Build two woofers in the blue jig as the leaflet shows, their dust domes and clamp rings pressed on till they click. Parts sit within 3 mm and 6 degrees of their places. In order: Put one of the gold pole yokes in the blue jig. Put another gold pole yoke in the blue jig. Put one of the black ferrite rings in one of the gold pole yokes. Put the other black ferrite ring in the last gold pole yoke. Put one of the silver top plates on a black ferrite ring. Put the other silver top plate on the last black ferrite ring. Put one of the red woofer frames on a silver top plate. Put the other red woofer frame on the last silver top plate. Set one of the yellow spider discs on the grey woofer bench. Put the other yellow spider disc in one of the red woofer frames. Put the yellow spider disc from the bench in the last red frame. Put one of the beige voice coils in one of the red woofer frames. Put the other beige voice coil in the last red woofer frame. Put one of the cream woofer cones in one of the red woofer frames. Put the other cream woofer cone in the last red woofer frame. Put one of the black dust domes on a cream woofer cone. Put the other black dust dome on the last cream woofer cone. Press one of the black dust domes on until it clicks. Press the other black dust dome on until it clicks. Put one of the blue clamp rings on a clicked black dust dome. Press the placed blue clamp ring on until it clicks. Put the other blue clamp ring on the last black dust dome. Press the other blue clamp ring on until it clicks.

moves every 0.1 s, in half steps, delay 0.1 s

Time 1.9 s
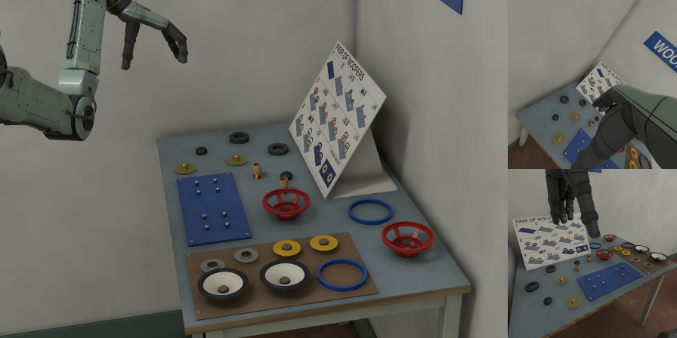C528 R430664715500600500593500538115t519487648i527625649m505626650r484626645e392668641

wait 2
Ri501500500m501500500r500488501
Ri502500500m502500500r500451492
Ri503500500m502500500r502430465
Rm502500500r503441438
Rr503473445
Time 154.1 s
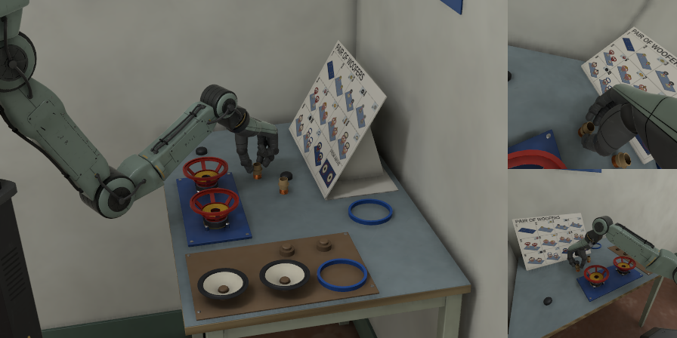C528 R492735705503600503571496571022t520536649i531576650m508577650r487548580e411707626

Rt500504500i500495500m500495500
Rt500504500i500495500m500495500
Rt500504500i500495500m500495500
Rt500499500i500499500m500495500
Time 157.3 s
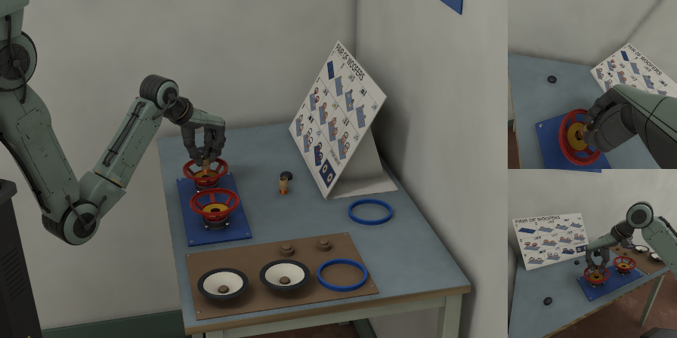C528 R460721690503600503571496571013t519539649i531572650m508571649r487552568e392715612

hold
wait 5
R501502503495500504500
R502506504488500507500
R503506507488500507500
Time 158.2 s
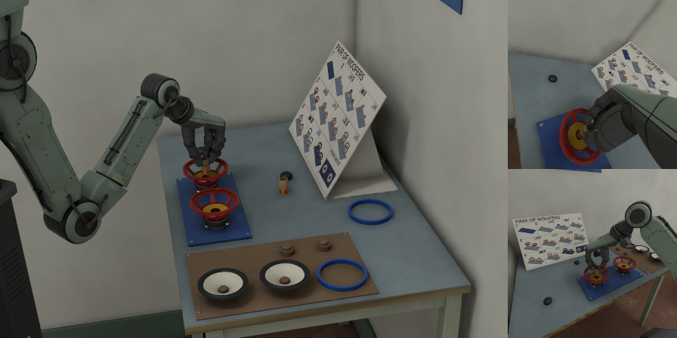C528 R460722690500600497571502571013t519539649i531572650m508571649r487552568e394714615

R503506507487500508500
R503504507487500508500
R502504504488500507500
R502506501
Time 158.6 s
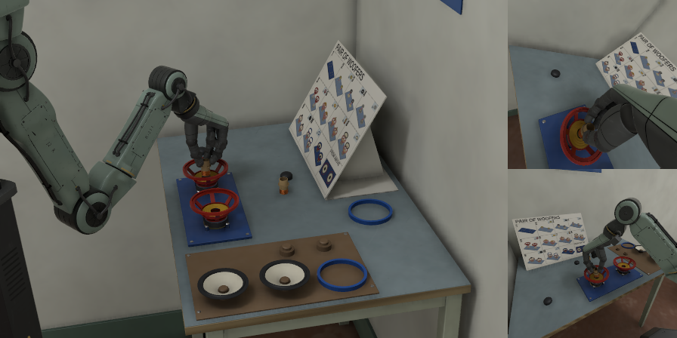C528 R460723691494599489570512570013t519539649i531572650m508571649r487552568e399712620

R500506500
R501504503
R501504506
R500506500506500499500
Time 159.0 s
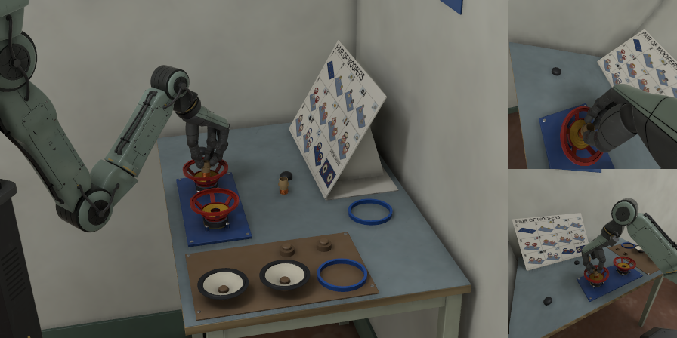C528 R460724691494599489570512570013t519539649i531572650m508571649r487552568e399712620

R499506494509500497500
R499502494507500497500
hold
Ri499494498m500497500
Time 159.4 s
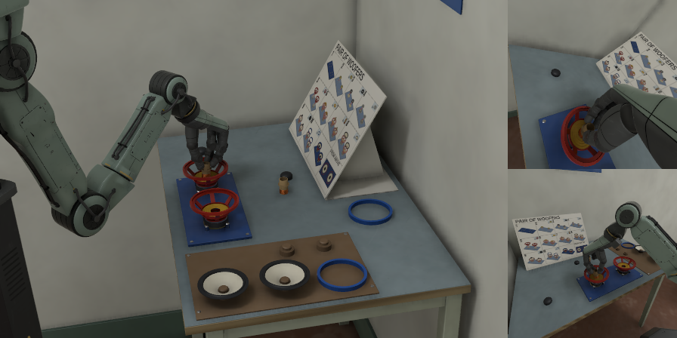C528 R460725691496600493570508571013t519539649i531572650m508571649r487552568e397713618

hold
hold
R498500499
hold
